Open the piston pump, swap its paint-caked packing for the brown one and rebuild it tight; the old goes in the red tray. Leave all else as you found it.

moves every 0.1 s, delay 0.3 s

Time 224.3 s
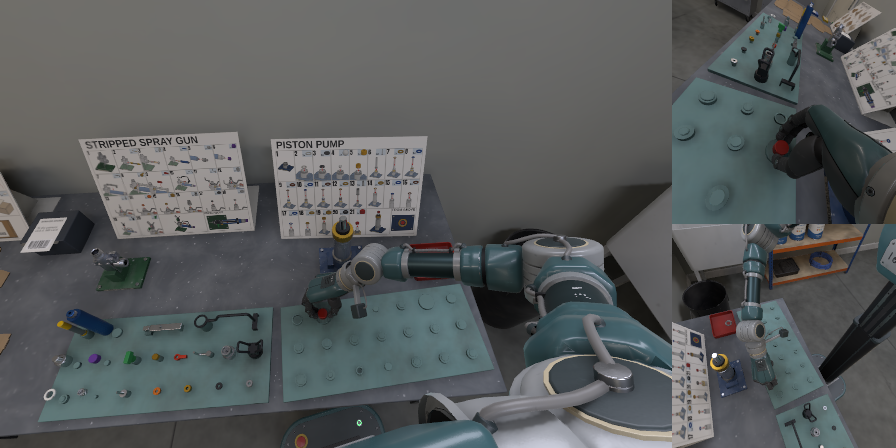C554 R493683315497598479401500510022t515528624i524563625m506566625r490540566l478539560e586597301 E485555

Rt504529488i498486494m500484494
Rt503526489i498485494r500500497l501501497
Ri498485495r500500497l501501497
R500497498t503525490
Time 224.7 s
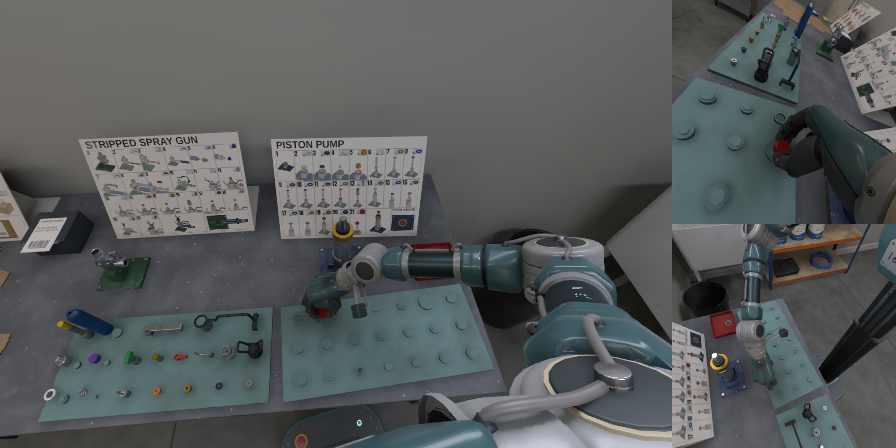C554 R493683315497598479401500510017t515532623i523562625m506565625r490540564l479539558e586597301 E485555

R499494498r500500497l500500498
R499492499t503522492i497487496m499487495l500500498
R499493499t502517494i497490496m499490496r500501497l500500498
R499495499r500501497l500501498
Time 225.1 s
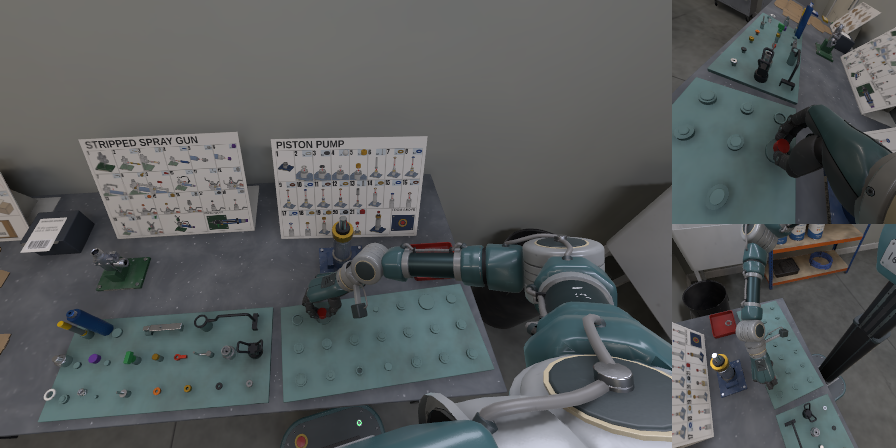C554 R493682315498598479401500510016t515532623i524561625m507564625r490540561l479540555e587597301 E485555

R499497499l500501498
R499498499t503518494r500501498
hold
hold
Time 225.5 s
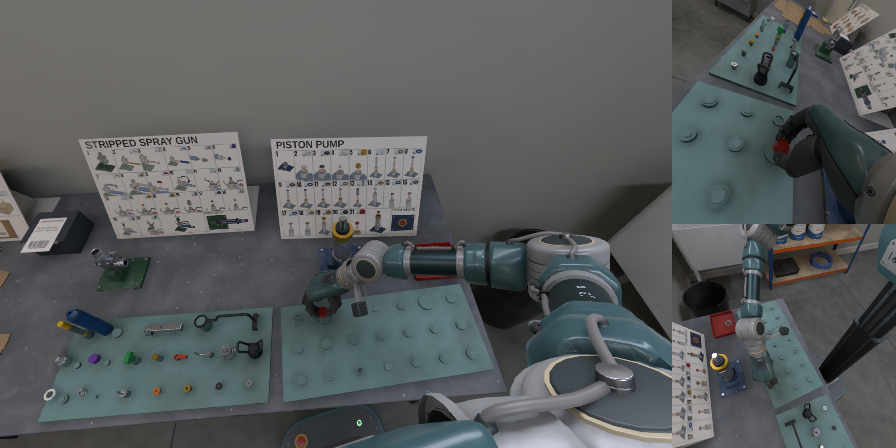C554 R493680315498598479401500510017t515532623i523562625m506564625r490541558l479541552e587596301 E485555

Rt502518494i499490497m500491497r499501499l500501499
hold
hold
R499486499t501516495m500492497r500501500
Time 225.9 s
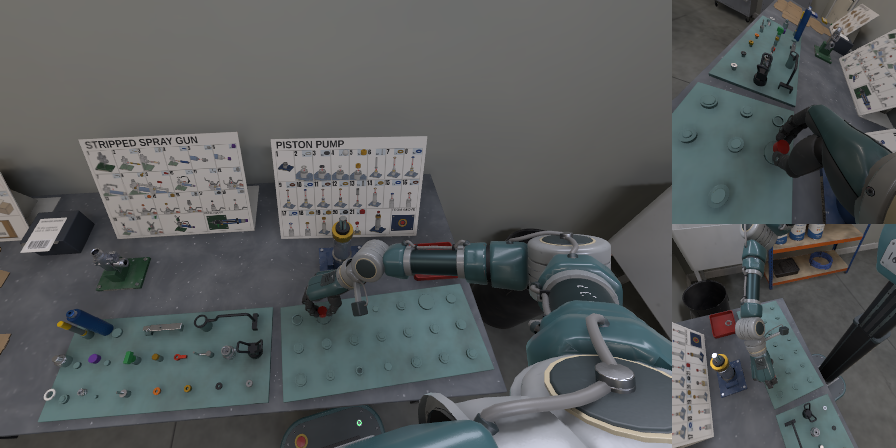C554 R493680315498598479401500510017t516531624i523562625m506564625r490542556l478541551e587596301 E485555

R499472499t501515495i498491497
R499460500t501514496i498492498m499493497
R499454499e512478506
R498450499
